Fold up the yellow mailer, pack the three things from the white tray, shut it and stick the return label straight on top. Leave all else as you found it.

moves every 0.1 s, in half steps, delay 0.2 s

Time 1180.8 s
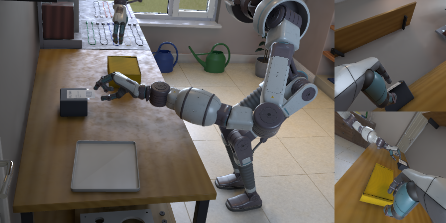C528 R459674764501600500489500401037t521529653i530587654m506587654e528593874 L449695643419558506558581496018t521469653i523416655m508445593e616690604

L471498502e472496507
L473500503e474496505
L482500502e483498504
Le493500502
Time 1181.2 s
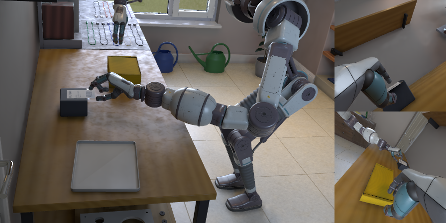C528 R459674764501600500489500401037t521529653i530587654m506587654e528593874 L444696643419558506558581496018t521469653i523415655m508446593e611690606

hold
Lt500498500i500501500
Lt500495500i500504500
hold
Lt500496500i500504500
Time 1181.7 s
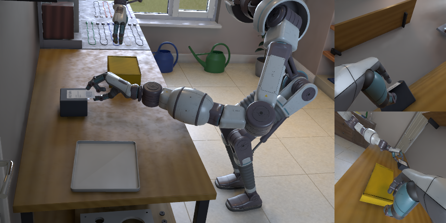C528 R459674764501600500489500401037t521529653i530587654m506587654e528593874 L442696643419558506558581496017t521469653i523416655m508446593e610690606

Lt500496500i500504500
Li501504500
Lt500497500i501505500
Lt500496500i501505500
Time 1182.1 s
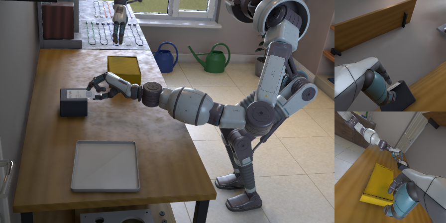C528 R459674764501600500489500401037t521529653i530587654m506587654e528593874 L442696643419558506558581496009t522463653i523420655m508446593e610690606

Li500504500
Lt500496500i500504500
Lt500496500i500504500
Lt500496500i501504500
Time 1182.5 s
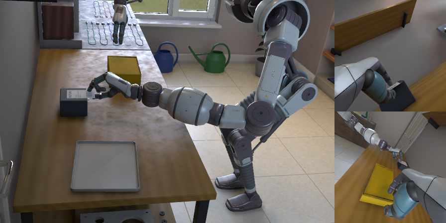C528 R459674764501600500489500401037t521529653i530587654m506587654e528593874 L442696643419558506558581496003t522459653i524426655m508446593e610690606

Lt500496500i501505500
Lt500496500i501505500
Lt499496500i500505500
Lt500495500i499500500
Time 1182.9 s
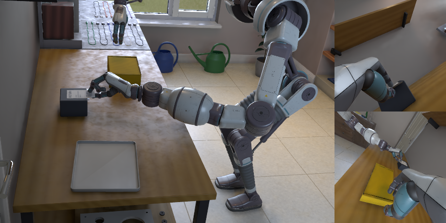C528 R459674764501600500489500401037t521529653i530587654m506587654e528593874 L442696643419558506558581496000t522455653i525431655m508446593e610690606

Lt500497500
Lt500496498i501506498
Lt501495498i502511497m500500497
Lt501492497i502514496m500501496
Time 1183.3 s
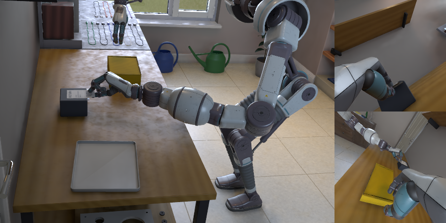C528 R459674764501600500489500401037t521529653i530587654m506587654e528593874 L443696643419558506558581496000t521452654i524430656m508446593e610690606

Li502512496
Lm500500496
Lm500500496
Lm500500496
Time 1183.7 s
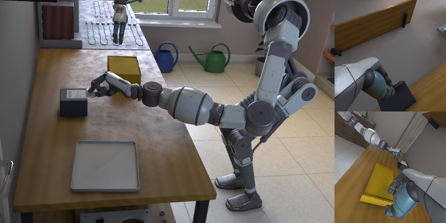C528 R459674764501600500489500401037t521529653i530587654m506587654e528593874 L442695643419558506558582496000t522452653i525433655m508447589e610690606

Lm500500496
Lm500500496
Lm501500496
hold
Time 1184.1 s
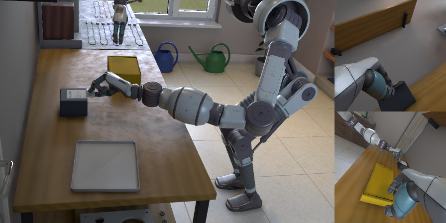C528 R459674764501600500489500401037t521529653i530587654m506587654e528593874 L442695643419558506558582496000t522452653i525433655m508446584e610690606

Lm500499497
hold
hold
hold
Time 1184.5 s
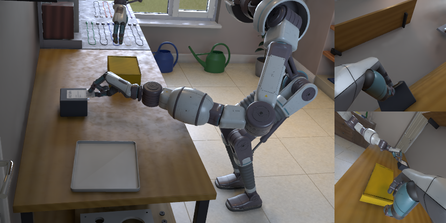C528 R459674764501600500489500401037t521529653i530587654m506587654e528593874 L442695643419558506558582496000t522452653i525433655m509445579e610690606

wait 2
L503490499
L504476500
L509452499
L511434500
L511424498e495434456
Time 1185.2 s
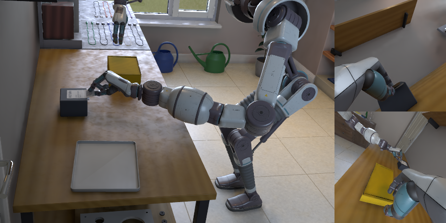C528 R458674764501600500489500401037t521529653i530587654m506587654e528593874 L442693643419558506558581496000t522451653i525435654m509445579e610686603

L511428500e496434458
L511428500e499438463
L511432500e499446470
L509454499e499464480
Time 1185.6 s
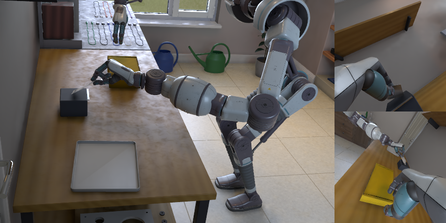C528 R459674764501600500489500401037t521529653i530587654m506587654e528593874 L445678643419558506558582496000t522451653i525435654m509445579e610674595

hold
hold
hold
L518500543506498502500
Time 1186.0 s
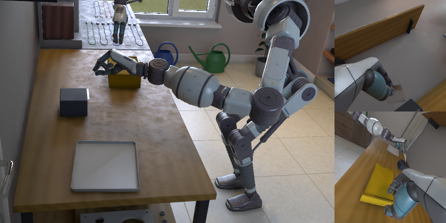C528 R459674764501600500489500401037t521529653i530587654m506587654e528593874 L446670643419558506558581496000t522451653i525435654m509445579e610669592

L537500584510496502500
L549502608514496503500e503554531
L548500605514494503500e500554534
L548502607514494503500e495560541
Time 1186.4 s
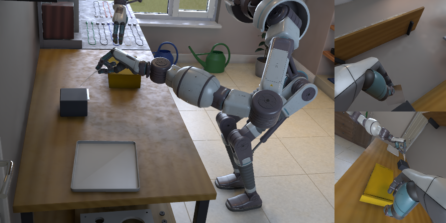C528 R459674764501600500489500401037t521529653i530587654m506587654e528593874 L451670653418557507557582501000t522451653i525435654m509445579e610676596

L546502607514494503500e491562546
L546502605514496503500
L548502605515496501500
L548500605515494501500e486568565
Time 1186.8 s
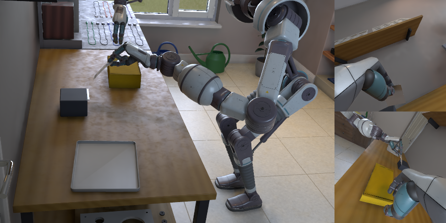C528 R459674764501600500489500401037t521529653i530587654m506587654e528593874 L461670675417554509555583512000t522451653i525435654m509445579e609688605

L546502607514494503500e484568573
L541504607514496503500e483570581
L537506608512496502500e480568589
L523510611508496501500e473562595
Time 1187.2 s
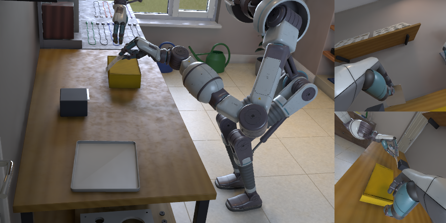C528 R459674764501600500489500401037t521529653i530587654m506587654e528593874 L470670697415552512553582522000t522451653i525435654m509445579e606702620

L508514612504498501500e465552600
L494520613502500501500e460546601
L486522606i501507498m500499500e461536592
L489512569e474518559
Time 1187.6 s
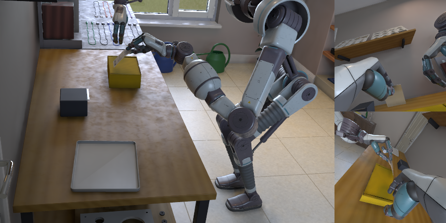C528 R459674764501600500489500401037t521529653i530587654m506587654e528593874 L474672720415550513552581527000t522451653i525435654m509445579e600714640

L497504526
hold
hold
hold
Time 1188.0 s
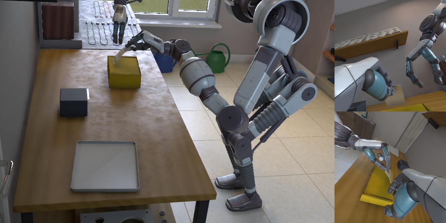C528 R459674764501600500489500401037t521529653i530587654m506587654e528593874 L473674732415550513552581528000t522451653i525435655m509444579e596716648

hold
R500506466500496500500t500502500 L494514500502498501500
R501512430497492501500t501509498i500496499m500497499 L496528499506496502500
R499516406497488501500t500503500i500499500m500499500e453502438 L515546499e538520508
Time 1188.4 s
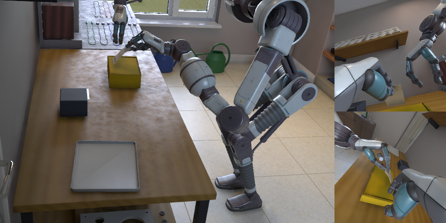C528 R459674764501600500489500401037t521529654i530587654m506587654e527593873 L473675732415550513552581528000t522451653i525435655m509444579e597717648

R498516408497490501500t500504500i500496500m500496500e454500434 L536554501e550518497
R500512408497490501500m500496501e455502432 L535556504e549516495
R503516412498490499500t500503500i500496500e459510433 L520548503e537512499
R500528415497492501500t500505499m500499500e461516434 L506528502
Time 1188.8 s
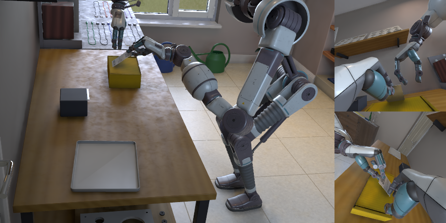C528 R458677745501600498496498400030t521534653i530584654m506584654e517594859 L477684732414549513551581530000t522451653i525435655m509444579e606721649

R501542423t501516496i500491498m500495498e465516438
R500548453t500499500i500500501m500498499e477520459
R502548484t500501500i500499500e487526482
R499536502t499492502i500503501m500501501e496520499 L501498503
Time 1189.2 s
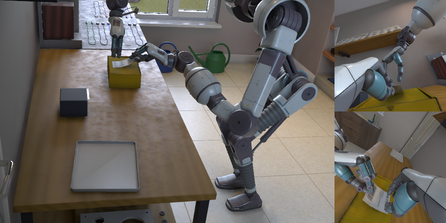C528 R459683729501600498501498400015t522543651i530578653m506580654e510597847 L478689732414549513551581530000t522451653i525435655m509444579e608721649

R501526503t500496501e496516499 L501500503
R500520500e498510499
R500518500500498500500e497506497 Lt502494498i501505498
R500516500e499506497 Lt500498499i500502499
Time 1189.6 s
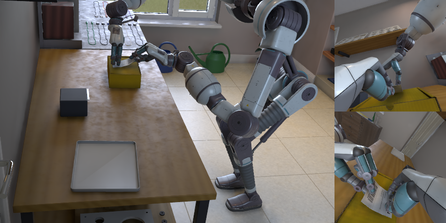C528 R459690728500600497501497400022t521537653i530580654m506580654e509600846 L478689733414549513551581530000t522451653i525435655m509444579e608721649

Rt500499500 Lt499500500i500499500
Lt500501500
Rt499498501 Lt500501500i500499500
Lt500501500i500499500
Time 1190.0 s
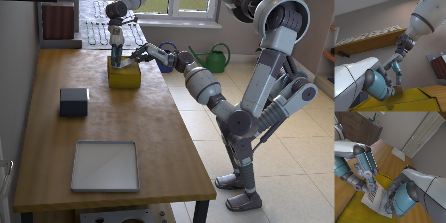C528 R459690728500600498501498400023t522537653i530580654m506580654e509600846 L478689733414549513551581530000t521452653i525434655m509444579e608721649

Lt500503500i499497500
Lt500508500i499491500m500501504
Lt500513500i498488500
Lt501515499i499488500m500501509
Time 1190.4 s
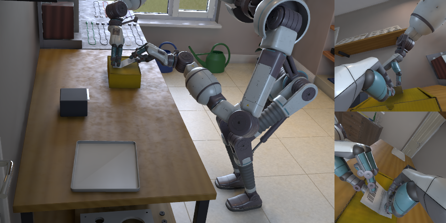C528 R459690728500600498501498400023t522536653i530580654m506580654e509600846 L478689732414549513551581530000t521455653i525433655m509444579e608721649

R501516503498500499500 Lt501512499i499492500m500500506
Lt501508499m500500504
Lt501504500m500500503
Rt498498500 Lt502501500m500500503
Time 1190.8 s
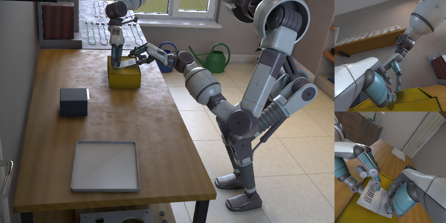C528 R459690728500600498501498400023t522536653i530580654m506580654e509600846 L478689732414549513551581530017t521470652i523420655m509445587e608721649

Lt502499500
Lt502498500m500500503
Lt501497501
R499514502 Lt501497501m500500502
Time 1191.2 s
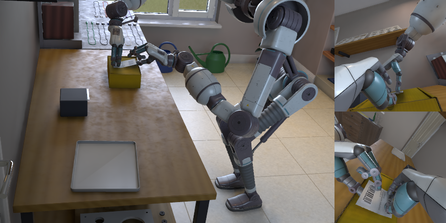C528 R459690728500600498501498400023t522536653i530580654m506580654e509600846 L478689732414549513550581530019t521471652i523419655m509446590e608721649

Rt498498501 Lt501497501
Lt501497500
hold
Lt500498500
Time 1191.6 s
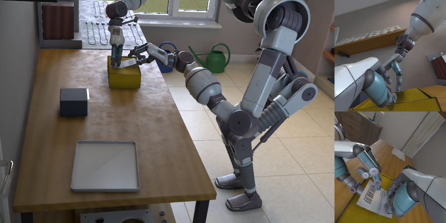C528 R459690728500600498501498400023t522536653i530580654m506580654e509600846 L479689732414549513551581530015t522468653i523419655m509446592e608721649

hold
hold
hold
hold
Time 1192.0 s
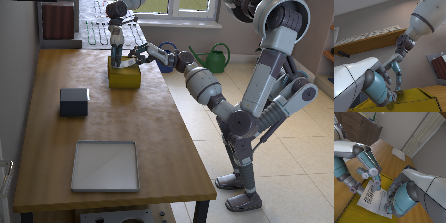C528 R459690728500600498501498400023t522536653i530580654m506580654e509600846 L479689733414549513551581530013t522466653i523419655m509446592e608721649

Rt497497500 L496502499t499500500
hold
L496502499
hold
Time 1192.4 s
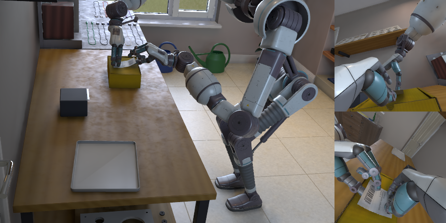C528 R459690728500600498501498400023t522536653i530580654m506580654e509600846 L478689732414549513551581530013t522466653i523419655m509446592e608721649

hold
L517500496t498501500
L535496492
L531496490t498500500
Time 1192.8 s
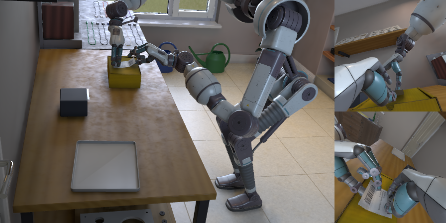C528 R459690728500600498501498400023t522536653i530580654m506580654e509600846 L478689732414549513551581530013t522466653i523419655m509446592e609721649

Lt500499500
Lt501498500
Rt498498501
L498500493
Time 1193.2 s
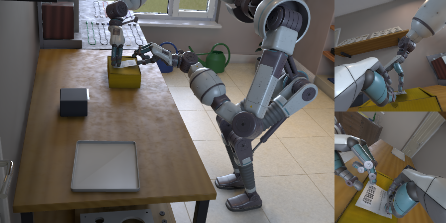C528 R459690728500600498501498400024t521536653i530580654m506580654e509600846 L484688731414549513551581530013t521466653i523419655m509446592e612722647

L504490455e510482457
R499512502t498495501i500502500m500502500 L511478414498502499500t500502500i500498500e521462416
R497496501t498494501i500503500m500503500 L507468394493508495500e521438382
R504482501t498493501m500502500 L501468400489514489500e512416370
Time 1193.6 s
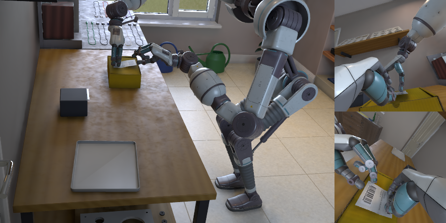C528 R459690728500600497501497400022t521537653i530580654m506580654e509600846 L484687726414549513551581530012t521465653i523419655m509446592e614718639

R533480508 L495470417486520486500t500504500i499496500e501402372
R562490512t501501499 L494474436484522486500t500502500i499498500e495396383
R553508511 L494476447484524486500t500505500i499495500e493392393
R523516502t502503499 L492476448484524486500t500501500i500499500e494386402
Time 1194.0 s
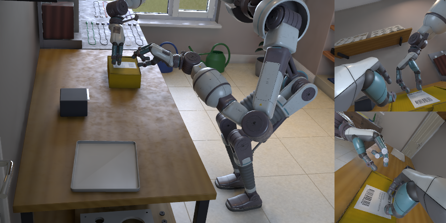C528 R463688729501600497501497400031t519530654i530583654m506582654e511597850 L484681707419556518559579518017t521468653i523416655m509446593e615700613

R503528499 L490478447484524486500t500504500i499496500e497382409
R496526499 L488480446484524486500t501501500i500499500e498378418
R497516501 L490478447482524485500t500505500i499496500
R502512501 L490478447482524485500t500501500i500499500
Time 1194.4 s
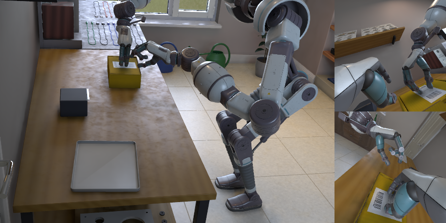C528 R468690729500600497501497400029t522533653i530583654m506582654e512597850 L483676696429566523568574498021t521471653i522413655m509446593e614676595

R500496500t499500500 L488480446484524486500t500504500i500496500
R504478501 L485482448485524484500t500501500i500499500e503388456
R532476506 L487480448483524483500t500504500i499496500e502396465
R562486510 L492476452484522486500t500507500i499494500e498408476
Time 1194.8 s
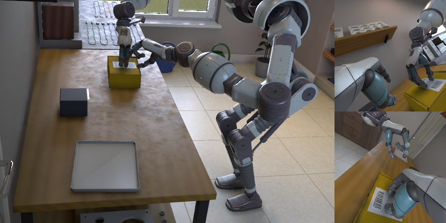C528 R468690730501600498501498400028t521533653i530583654m506582654e512597851 L482672685439575525572565478026t521474653i522410655m509446593e615653584

R554506509 L497482469490514492500t500508500i499492500
R522518504
R500528500 Li500497500
R496528499e496506494 L496504500501500498500t500502500
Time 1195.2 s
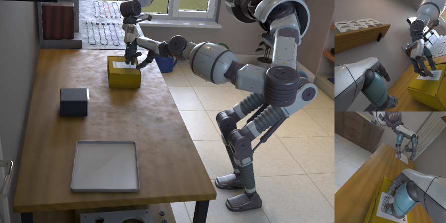C528 R478688731500600497501497400028t521533653i530583654m506582654e515594854 L481668677448582525573557464036t521481653i521403655m509446593e615640581

Re497504497
R502514501
Rt500503500i500498500m500499500
Rt501509498i500494499m500497499
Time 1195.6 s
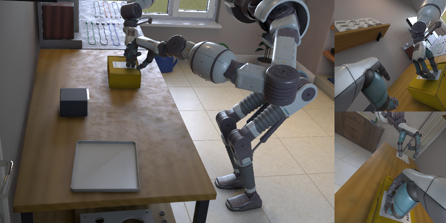C528 R477691731500600498501498400029t521533653i530583654m506582654e514595854 L480668677449582525574557464039t521483653i521401655m509446593e615640581

Rt502514497i500491498m500495499
Rt501512497i500493498m500497499
R501506498t500495501i500507501m500505501
R499480504t499488503i500510502m500508502
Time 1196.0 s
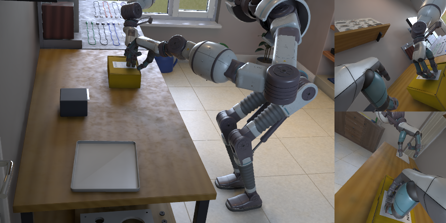C528 R477691731500600498501498400017t522540651i530576653m506579653e514595854 L480669678449582525574557464040t521483653i521401655m509446593e615640581

R494452511t499487503i500508502e513480516
R490442528t500491501i500505500m500506500e521480529
R488456543t500499500i500501500m500500499e524494539
R484470554t500498500i500504500m500502500e528502547
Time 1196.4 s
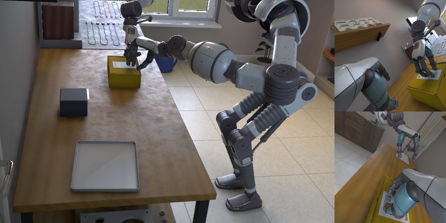C528 R476685732500600497502497400034t521530654i530584655m506586655e516592857 L480669677449582525574557464040t521483653i521401655m509446593e615641581

R480482561t500501499i500501500m500499500e525506541
R480484561t500497499i500505500m500504500e527506542
R480480561t500500499i500501500m500501500e525506537
R481480561t500496500i500504500m500504500e527506538
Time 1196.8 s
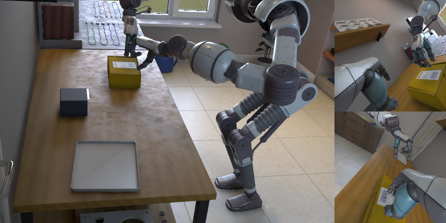C528 R473679744500600497502497400038t521529653i530587655m506587654e522593866 L480669678449582525574557464040t521483653i521401655m509446593e615640581

R481478561t500498500i500502500m500502500e525508535
R481484561t500494500i500505500m500505500e527506536
R480482561t500498500i500502500m500501500e525502531
R480482561t500496500i500504500m500504500
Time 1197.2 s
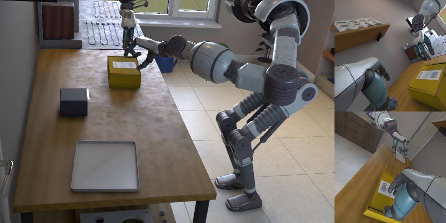C528 R469675757500600497502497400044t521526653i530591655m506591654e528595874 L480669677449582525574557464040t521483653i521401655m509446593e615640581

R482480560t500499500i500501500m500501500
R482482560t500495500i500505500m500505500
R481482561t500498500i500501500m500501500e521504523
R481482561t500495500i500504500m500504500e520500520
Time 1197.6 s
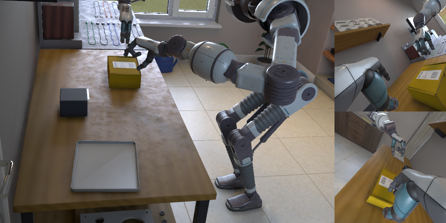C528 R465671769500600497502497400051t521522653i530594655m505594654e533596880 L480669677449582525574557464040t521483653i521401655m509446593e615640581

R481482557t501494500i500506500m500506500e520502520
R489488536t501491500i500509500m500509500e511500511
R497496514
hold
